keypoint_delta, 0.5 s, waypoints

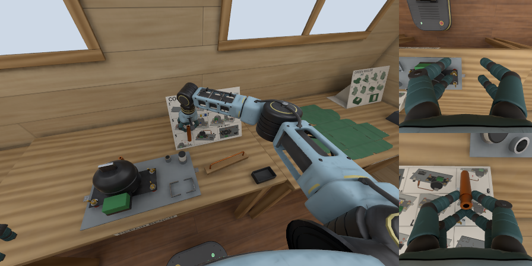R -59 468 502, -8 96 25, -96 -1 -29, 16, tips 19 -15 130, 19 16 131, -19 6 127, -19 -5 127. L -455 376 14, 0 100 -1, -96 0 -28, 50, tips 18 33 131, 19 -33 131, -19 -33 131, -19 33 131. Base. Camera 626, 0 72 70, 100 0 0

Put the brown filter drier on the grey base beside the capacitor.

R466495494485499497513499505t500516493i500474488m500486493r500514493 L501500500495500499504500501t500500500i500500500m500500500r500500500 B500500500
